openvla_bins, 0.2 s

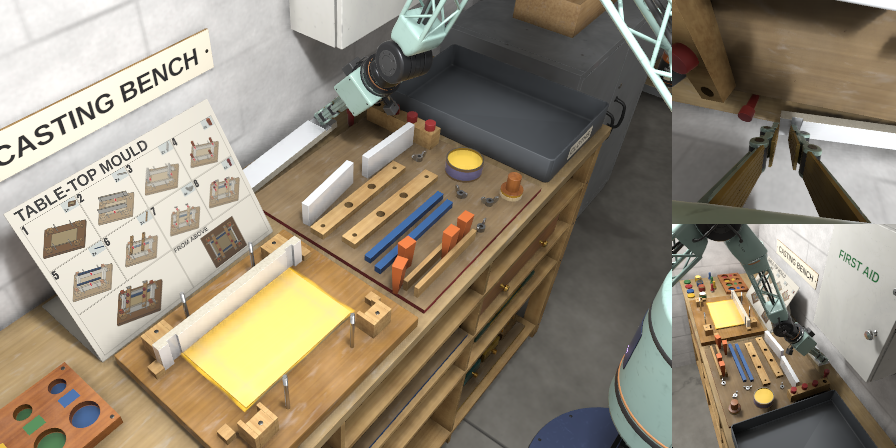R -21 -270 1603, -46 17 87, -66 59 -47, 20. Camera 996, 0 -72 -70

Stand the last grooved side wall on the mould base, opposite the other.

138 129 114 134 139 132 20
